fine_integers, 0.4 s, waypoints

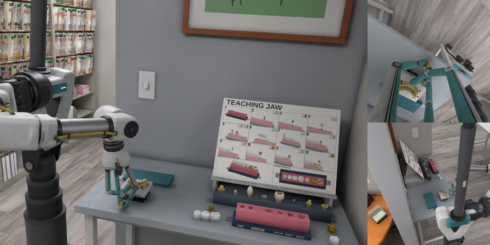R 434 -149 21, 6 13 -99, -99 -10 -7, 31, tips 0 -13 200, -35 -20 145, -9 7 200. Camera 881 -980 579, -28 92 -28, 95 31 6
43421,-14886,2092,-22389,20084,593,3050,0,-1323,20042,-3461,-2010,14546,-936,703,20021

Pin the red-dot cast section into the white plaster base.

43284,-14241,6932,-22688,19740,649,1592,0,-625,19824,-3441,-2032,14561,-404,-181,19715
